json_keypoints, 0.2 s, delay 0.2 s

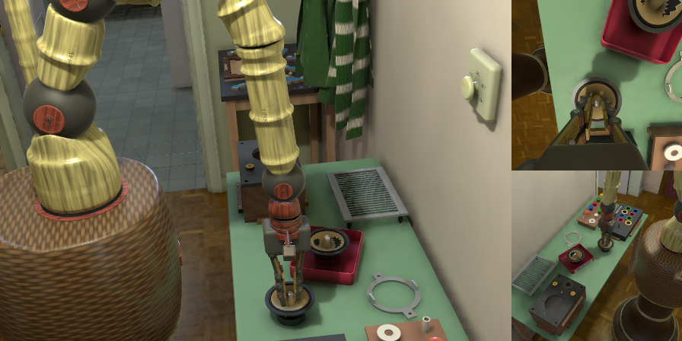R 416 -105 67, 0 0 -100, 99 -15 0, 17. Base. Camera 187 -1089 956, 15 85 -50, 97 -22 -7
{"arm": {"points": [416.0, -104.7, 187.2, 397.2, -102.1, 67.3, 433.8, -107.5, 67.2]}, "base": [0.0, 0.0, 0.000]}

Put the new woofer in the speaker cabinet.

{"arm": {"points": [416.4, -104.3, 225.0, 405.8, -102.9, 105.1, 426.0, -105.9, 105.0]}, "base": [0.0, 0.1, 0.000]}
